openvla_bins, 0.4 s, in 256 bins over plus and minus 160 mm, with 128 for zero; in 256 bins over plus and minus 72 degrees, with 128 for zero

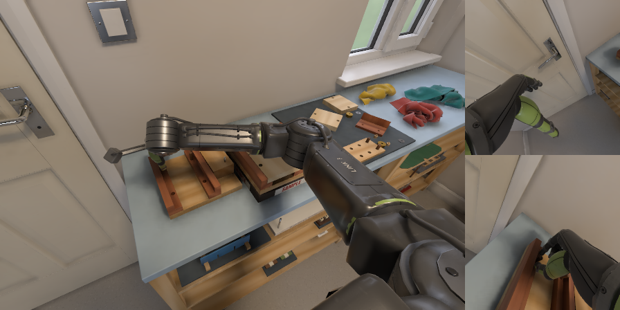R -211 24 624, -5 65 76, -48 -68 55, 8, tips 15 31 124, 15 64 125, 7 44 73, -9 40 66, -21 39 59. L -500 18 261, 0 73 69, 45 61 -65, 96, tips 15 12 123, 21 -106 124, 4 -106 125, -13 -107 122, -28 -104 102. Base. Camera 510, 0 -73 -69

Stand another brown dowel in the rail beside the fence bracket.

132 114 116 128 129 129 24 128 127 129 128 128 128 128 128 129 128 128 128 128 128 128 128 128 128 128 128 128 255 128 128 128 128 128 128 128 128 128 128 128 128 128 128 128 128 128 128
